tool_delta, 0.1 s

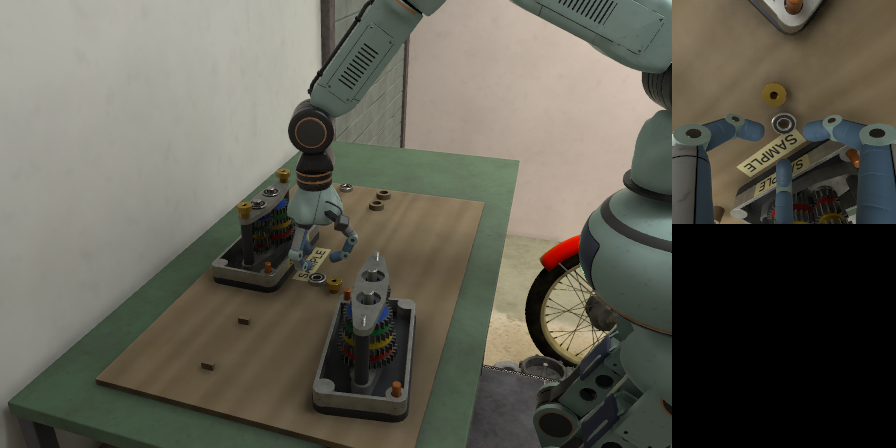R -39 537 911, 0 100 0, -100 0 -1, 45, tips 0 -31 132, 26 15 132, -27 15 133. Base. Camera 1353, 0 45 89, 100 1 0

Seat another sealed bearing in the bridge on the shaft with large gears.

R499500522500500500501t500500500i500500500m500500500 B500500500
